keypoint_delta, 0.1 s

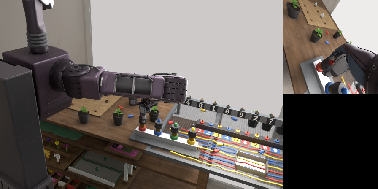R 34 657 1051, 0 100 -1, -17 1 99, 29, tips 13 11 105, 13 67 105, 5 37 62, -8 34 55, -18 32 50. Base. Camera 773, 2 45 89, 100 -5 0

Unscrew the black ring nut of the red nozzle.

R501500500483500497519500506t500500500i500500500m500500499r500500500l500500500 B500500500
